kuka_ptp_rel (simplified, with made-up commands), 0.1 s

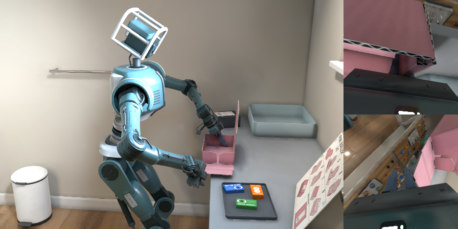R joints 28 73 -68 115 95 -25 40, 359 -204 783, 27 66 -70, 28 64 72, 20. L joints 62 47 -92 118 27 -72 81, 467 161 824, 57 -1 -82, 4 100 1, 9. Torso joints 390. Base. Camera 389 -1756 1599, -10 95 -31, 99 11 0

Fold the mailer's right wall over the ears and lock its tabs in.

R: PTP_REL {A1 1.63, A2 0.65, A3 1.37, A4 1.10, A5 1.64, A6 -2.98, A7 -0.21}
R: GRIP(19.9)
L: GRIP(7.8)
